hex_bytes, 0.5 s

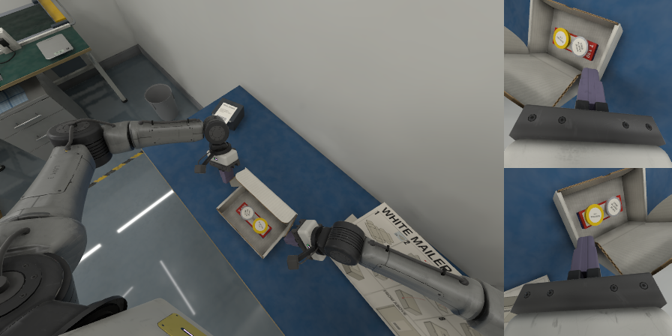R 117 631 68, -55 82 15, -51 -48 72, 0. L -81 632 263, 16 82 -55, -73 47 49, 0. Base. Camera 819, 0 90 43, 100 0 0

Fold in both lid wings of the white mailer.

89D8698C1931A6A937FFF89E7908C66D4A616C9FF9800800800
